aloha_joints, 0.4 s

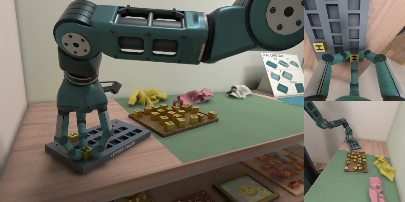R joints -42 19 72 -37 -75 -111, 449 242 38, -1 -1 -100, -93 38 0, 21, tips 0 -20 153, 17 10 153, -14 8 152. Torso joints 777. Camera 109 419 248, 64 -72 -26, -73 -68 6
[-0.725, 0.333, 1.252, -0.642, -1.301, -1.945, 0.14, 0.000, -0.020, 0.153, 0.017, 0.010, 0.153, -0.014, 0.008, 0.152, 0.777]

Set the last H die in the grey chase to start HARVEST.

[-0.725, 0.334, 1.241, -0.645, -1.293, -1.939, 0.04, 0.000, -0.011, 0.149, 0.008, 0.001, 0.148, -0.008, 0.005, 0.149, 0.777]
